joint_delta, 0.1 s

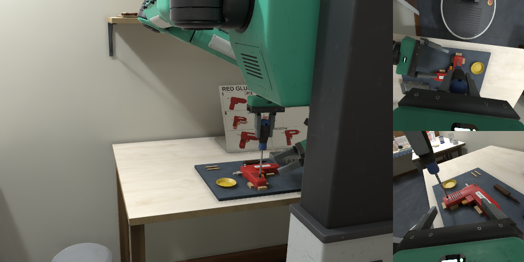R joints -16 0 9 105 65 -80 95, 410 -141 84, 30 83 -47, 94 -34 0, 110. L joints 87 4 -117 107 80 -66 -77, 393 -66 202, -1 1 -100, 6 100 1, 31. Torso joints 817. Base. Camera -686 461 562, 92 -26 -29, -27 -96 1

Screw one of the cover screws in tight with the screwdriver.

L499500500499498500504469 B500500500
